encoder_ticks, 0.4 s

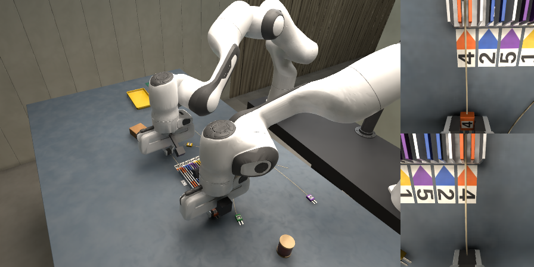R joints 12 47 7 77 -6 57 -75, 768 -146 19, 0 0 -100, 100 7 0, 0. L joints 10 42 9 85 -7 53 -66, 747 149 21, 0 0 -100, -100 -5 0, 15. Camera 997 544 642, -37 -71 -60, -89 46 0
2183,2580,2125,2925,1982,2692,1200,0,2166,2531,2145,3011,1969,2655,1296,15

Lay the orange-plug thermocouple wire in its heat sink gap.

2182,2583,2125,2926,1981,2687,1199,28,2166,2535,2145,3012,1968,2650,1297,32
